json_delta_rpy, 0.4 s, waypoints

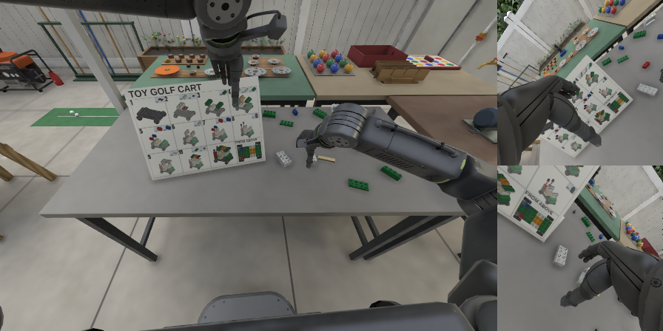R 505 -208 881, 0 -1 -100, 100 3 0, 76, tips 13 -5 104, 20 83 105, 5 84 105, -8 34 56, -18 33 50. L 516 -4 1086, 0 0 -100, -100 0 0, 81, tips 13 10 103, 18 -89 104, 3 -90 105, -11 -90 102, -24 -88 86. Base. Head -4 49. Camera 131 -7 1273, 65 -5 -75, -7 -100 0

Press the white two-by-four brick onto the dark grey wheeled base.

{"right": {"position": {"x": 57.1, "y": 40.9, "z": -20.8}, "rotation": {"roll": 0.2, "pitch": 0.2, "yaw": 15.6}, "thumb": {"thumb_x": -0.1, "thumb_y": -0.2, "thumb_z": -0.1}, "index": {"index_x": 0.0, "index_y": -0.6, "index_z": 0.0}, "middle": {"middle_x": 0.0, "middle_y": -0.2, "middle_z": 0.0}, "ring": {"ring_x": -0.2, "ring_y": 0.3, "ring_z": 0.1}, "little": {"little_x": 0.5, "little_y": 0.2, "little_z": 0.5}}, "left": {"position": {"x": 0.1, "y": 0.4, "z": 0.1}, "rotation": {"roll": -0.1, "pitch": 0.0, "yaw": 0.0}}}
